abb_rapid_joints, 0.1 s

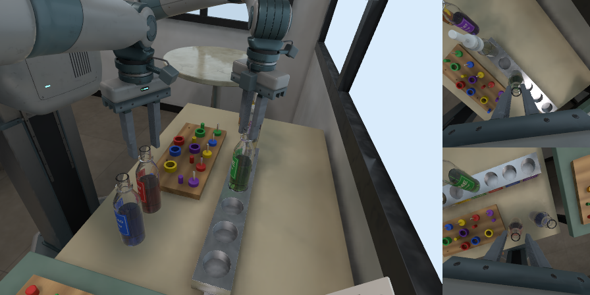R joints 108 28 -99 131 -78 79 -62, 423 -79 212, 0 0 -100, -31 -95 0, 50. L joints 110 22 -108 93 108 -80 130, 626 81 234, 0 0 -100, 90 -44 0, 26. Torso joints 697. Base. Camera 735 -447 559, -26 77 -59, 92 38 9
T_ROB_R: MoveAbsJ [108.0,27.8,-99.3,130.7,-78.4,79.4,-61.7], vmax, fine, tool0;
T_ROB_R: g_MoveTo 49.7;
T_ROB_L: MoveAbsJ [110.3,22.4,-107.6,93.0,108.3,-79.7,130.0], vmax, fine, tool0;
T_ROB_L: g_MoveTo 25.7;
Set_torso [696.7];
Set_base [0.0,0.0,0.0];

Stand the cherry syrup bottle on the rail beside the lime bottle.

T_ROB_R: MoveAbsJ [106.3,27.6,-100.4,131.1,-81.0,78.7,-60.8], vmax, fine, tool0;
T_ROB_L: MoveAbsJ [108.3,22.4,-108.4,93.7,106.3,-78.0,130.8], vmax, fine, tool0;
T_ROB_L: g_MoveTo 0.4;
Set_base [0.1,0.0,0.0];
